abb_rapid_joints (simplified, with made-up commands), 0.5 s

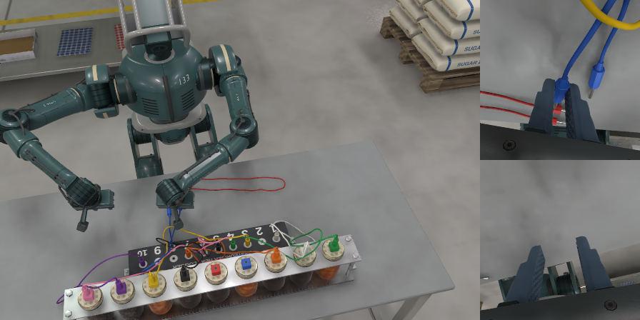R joints 116 51 -122 96 123 -93 48, 401 -274 925, -39 7 -92, -17 -99 0, 36. L joints 90 -1 -96 64 110 -100 49, 424 -36 870, -38 11 -92, -28 -96 0, 13. Torso joints 318. Base. Camera 1261 -49 2050, -63 16 -76, 26 97 -1
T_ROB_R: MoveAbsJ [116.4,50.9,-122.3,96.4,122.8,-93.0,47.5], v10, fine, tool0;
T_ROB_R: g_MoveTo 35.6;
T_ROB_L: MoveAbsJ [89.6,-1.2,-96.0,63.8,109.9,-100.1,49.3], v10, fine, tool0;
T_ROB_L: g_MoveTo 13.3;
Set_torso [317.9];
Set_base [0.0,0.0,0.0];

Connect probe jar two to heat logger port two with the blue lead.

T_ROB_R: MoveAbsJ [110.5,33.9,-118.4,87.5,129.8,-90.9,51.9], v300, fine, tool0;
T_ROB_L: MoveAbsJ [95.3,19.7,-95.7,94.9,91.0,-82.2,48.9], v300, fine, tool0;
T_ROB_L: g_MoveTo 0.0;
Set_torso [319.0];
Set_base [0.0,0.2,0.0];
